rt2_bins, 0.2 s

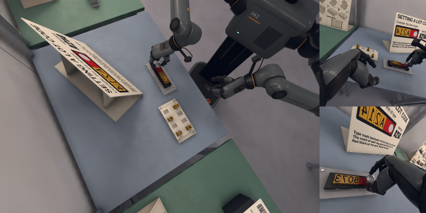R 509 -307 64, 0 -1 -100, 62 -78 1, 16, tips 17 23 123, 25 68 125, 6 44 75, -13 40 67. L 467 -44 121, -11 -73 -68, -99 1 15, 17, tips 16 -23 123, 26 -70 125, 6 -44 75, -13 -40 66. Base. Camera 879 -118 715, -29 -8 -95, -58 80 11

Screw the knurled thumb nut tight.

0 128 128 128 128 129 189 211 129 130 128 128 128 128 128 128 128 128 128 128 128 128 128 128 128 128 210 128 128 128 128 128 128 128 128 128 128 128 128 128 128 128
